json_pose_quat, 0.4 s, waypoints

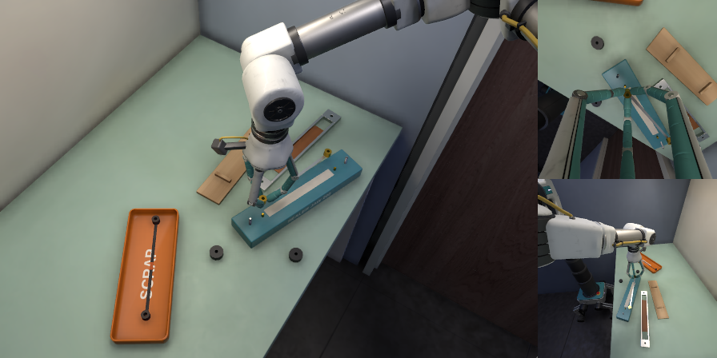R 488 -246 90, 2 -1 -100, 14 -99 1, 10, tips 0 -11 198, 10 6 199, -9 6 199. Base. Camera 250 208 881, 26 -51 -82, -86 -51 5
{"arm": {"position": [0.488, -0.246, 0.090], "rotation": [0.003, 0.997, 0.072, 0.007], "gripper": 0.010, "thumb": [0.000, -0.011, 0.198], "index": [0.010, 0.006, 0.199], "middle": [-0.009, 0.006, 0.199]}, "base": [0.000, 0.000, 0.000]}

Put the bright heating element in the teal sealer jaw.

{"arm": {"position": [0.484, -0.242, 0.089], "rotation": [-0.001, 0.997, 0.072, -0.001], "gripper": 0.000, "thumb": [0.000, -0.002, 0.195], "index": [-0.001, -0.002, 0.194], "middle": [0.004, -0.003, 0.193]}}
